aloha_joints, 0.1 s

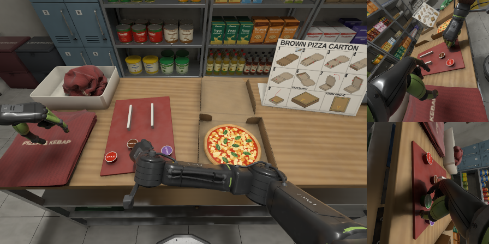R joints 44 2 -80 102 3 -85 21, 405 119 25, 41 -28 -87, 57 82 0, 33, tips 15 14 124, 15 80 125, 6 44 74, -10 40 66, -22 39 59. L joints 63 88 -69 93 133 -60 -69, 421 405 156, 9 -16 -98, -50 85 -18, 39, tips 18 -8 124, 21 -81 126, 7 -44 74, -10 -41 66, -21 -39 60. Torso joints 431. Base. Head 0 49. Camera 100 4 577, 66 0 -75, 0 -100 0
[1.103, 1.534, -1.211, 1.625, 2.313, -1.049, -1.208, 0.41, 0.018, -0.008, 0.124, 0.021, -0.081, 0.126, 0.007, -0.044, 0.074, -0.010, -0.041, 0.066, -0.021, -0.039, 0.060, 0.774, 0.030, -1.400, 1.784, 0.058, -1.485, 0.374, 0.35, 0.015, 0.014, 0.124, 0.015, 0.080, 0.125, 0.006, 0.044, 0.074, -0.010, 0.040, 0.066, -0.022, 0.039, 0.059, 0.431, 0.000, 0.000, 0.000, -0.002, 0.850]

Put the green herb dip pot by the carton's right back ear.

[1.103, 1.534, -1.211, 1.625, 2.313, -1.048, -1.208, 0.41, 0.018, -0.008, 0.124, 0.022, -0.081, 0.126, 0.007, -0.044, 0.074, -0.010, -0.041, 0.066, -0.021, -0.039, 0.059, 0.774, 0.030, -1.400, 1.784, 0.058, -1.485, 0.374, 0.28, 0.015, 0.019, 0.124, 0.015, 0.075, 0.125, 0.006, 0.044, 0.074, -0.010, 0.040, 0.066, -0.021, 0.039, 0.059, 0.431, 0.000, 0.000, 0.000, 0.001, 0.848]
